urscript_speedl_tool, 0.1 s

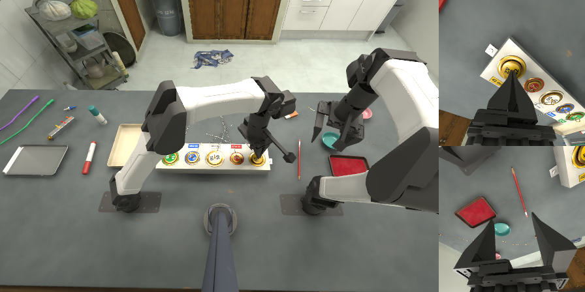R 328 485 298, -1 100 2, -93 -1 37, 75. L 135 562 296, 1 100 -1, -88 0 -48, 2. Camera 629, 0 86 51, 100 0 0

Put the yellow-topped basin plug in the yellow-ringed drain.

speedl(in_tool([0.000, 0.000, 0.000, 0.00, 0.00, 0.00]), a=5) # right
rq_move(0) # right
speedl(in_tool([0.000, 0.003, -0.009, -0.03, 0.01, -0.02]), a=5) # left
rq_move(255) # left
